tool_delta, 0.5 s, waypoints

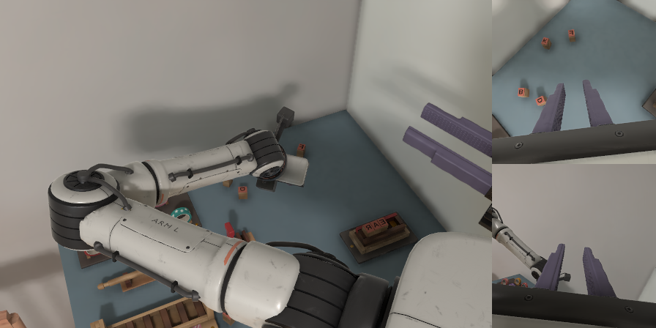R 209 480 504, -77 -14 63, 64 -23 73, 32. L 42 841 742, 15 83 54, 95 3 -31, 32. Camera 938, -3 73 68, 100 4 0

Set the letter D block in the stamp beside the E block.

R500500500500500500501 L487414532520511468500
